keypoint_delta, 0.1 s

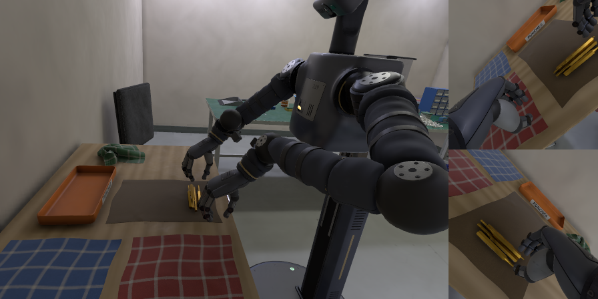R -50 421 820, 0 100 0, -94 0 -35, 26, tips 15 26 125, 22 68 125, 4 67 125, -12 68 121, -27 70 109. L 23 404 593, 0 100 0, 100 0 2, 25, tips 15 -27 124, 21 -67 125, 4 -68 125, -12 -68 122, -28 -70 109. Base. Camera 1279, 3 36 93, 100 -9 0

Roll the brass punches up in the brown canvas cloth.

R509499527500500502501500499t500501500i500501500r500500500l500500500 L496510533496501498505500503t500500501i500500500m500500500r500500500l500500500 B500500500
